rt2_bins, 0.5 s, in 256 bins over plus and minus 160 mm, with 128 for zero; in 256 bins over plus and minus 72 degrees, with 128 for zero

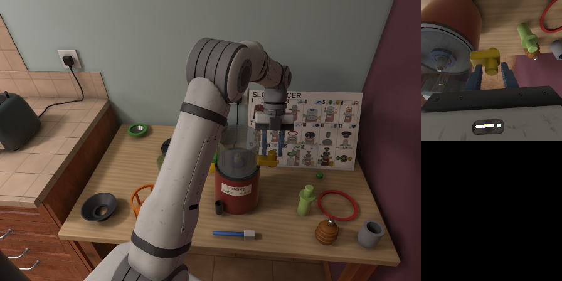R 574 -28 229, -38 -19 -91, 44 -90 0, 36. Base. Camera -56 -226 816, 64 43 -64, 53 -85 -4

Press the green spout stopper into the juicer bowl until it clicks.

0 130 127 158 129 127 127 171 128 128 128
